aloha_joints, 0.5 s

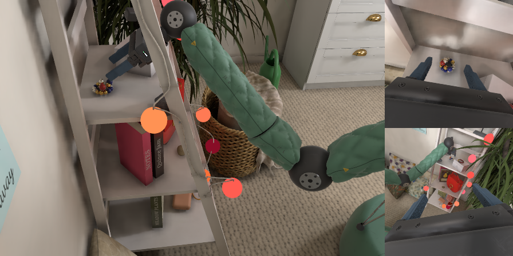R joints 40 35 -22 141 -114 73 -15, 584 -57 1007, 46 81 -37, 85 -29 44, 110. L joints 40 17 6 90 -16 -84 -154, 952 574 835, 59 55 -60, 68 -73 0, 78. Torso joints 479. Camera 357 1058 1261, 44 -63 -64, -80 -60 4
[0.701, 0.294, 0.097, 1.568, -0.280, -1.472, -2.686, 0.71, 0.705, 0.607, -0.388, 2.464, -1.987, 1.277, -0.260, 1.00, 0.479]

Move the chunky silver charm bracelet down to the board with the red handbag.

[0.702, 0.296, 0.098, 1.546, -0.272, -1.457, -2.678, 0.71, 0.706, 0.607, -0.388, 2.464, -1.987, 1.277, -0.260, 1.00, 0.479]
